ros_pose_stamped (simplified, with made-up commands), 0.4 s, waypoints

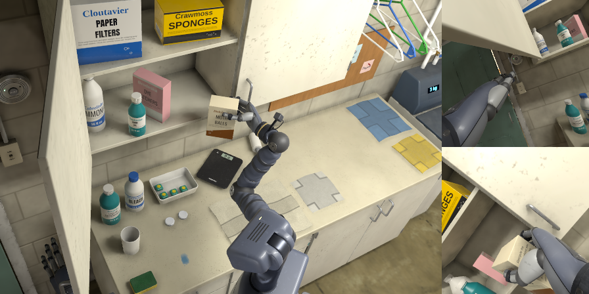R 392 -520 685, 95 30 5, 29 -95 4, 55, tips 15 13 124, 21 82 125, 4 82 125, -13 82 122, -28 87 109. L 603 135 445, 44 -61 -66, -65 29 -70, 30, tips 56 -104 74, 27 -144 97, 5 -153 102, -18 -145 97, -40 -122 85. Camera 30 668 1793, 20 -66 -73, -91 -40 11
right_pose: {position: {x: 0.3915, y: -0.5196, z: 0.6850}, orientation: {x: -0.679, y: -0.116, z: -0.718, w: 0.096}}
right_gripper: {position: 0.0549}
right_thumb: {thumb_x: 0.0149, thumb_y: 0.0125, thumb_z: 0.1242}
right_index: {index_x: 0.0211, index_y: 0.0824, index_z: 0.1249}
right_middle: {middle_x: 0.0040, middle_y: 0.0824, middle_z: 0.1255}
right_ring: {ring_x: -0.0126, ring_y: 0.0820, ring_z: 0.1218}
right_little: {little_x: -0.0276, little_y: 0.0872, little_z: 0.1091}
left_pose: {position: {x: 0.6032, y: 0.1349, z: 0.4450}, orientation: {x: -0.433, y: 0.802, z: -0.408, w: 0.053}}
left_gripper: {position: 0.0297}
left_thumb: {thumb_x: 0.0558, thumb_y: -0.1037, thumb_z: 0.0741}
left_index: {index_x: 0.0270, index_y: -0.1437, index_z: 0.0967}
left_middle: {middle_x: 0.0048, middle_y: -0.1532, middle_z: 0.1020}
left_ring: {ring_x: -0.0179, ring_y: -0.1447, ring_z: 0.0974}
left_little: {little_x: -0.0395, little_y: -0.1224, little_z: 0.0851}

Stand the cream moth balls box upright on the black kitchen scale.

right_pose: {position: {x: 0.3605, y: -0.5735, z: 0.5428}, orientation: {x: -0.680, y: -0.118, z: -0.717, w: 0.102}}
right_gripper: {position: 0.0400}
right_thumb: {thumb_x: 0.0161, thumb_y: 0.0282, thumb_z: 0.1222}
right_index: {index_x: 0.0212, index_y: 0.0738, index_z: 0.1242}
right_middle: {middle_x: 0.0043, middle_y: 0.0775, middle_z: 0.1249}
right_ring: {ring_x: -0.0123, ring_y: 0.0801, ring_z: 0.1217}
right_little: {little_x: -0.0277, little_y: 0.0871, little_z: 0.1091}
left_pose: {position: {x: 0.6034, y: 0.1352, z: 0.4449}, orientation: {x: -0.433, y: 0.802, z: -0.408, w: 0.053}}
left_thumb: {thumb_x: 0.0558, thumb_y: -0.1037, thumb_z: 0.0742}
left_index: {index_x: 0.0269, index_y: -0.1436, index_z: 0.0968}
left_middle: {middle_x: 0.0048, middle_y: -0.1531, middle_z: 0.1020}
left_ring: {ring_x: -0.0180, ring_y: -0.1447, ring_z: 0.0973}
left_little: {little_x: -0.0396, little_y: -0.1224, little_z: 0.0851}
